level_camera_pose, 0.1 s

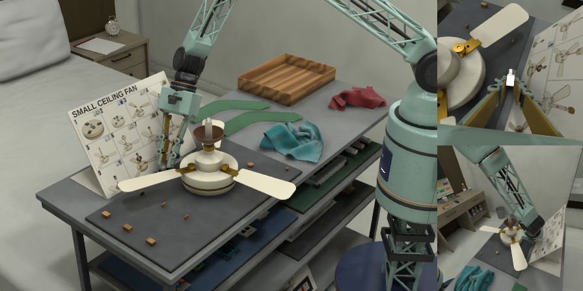R -173 1036 1648, -22 87 -45, -89 0 45, 21. Base. Camera 1885, 0 51 86, 100 0 0
R457759662478587455411500545021 B500500500

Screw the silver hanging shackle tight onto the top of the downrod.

R457756662478587456411500545009
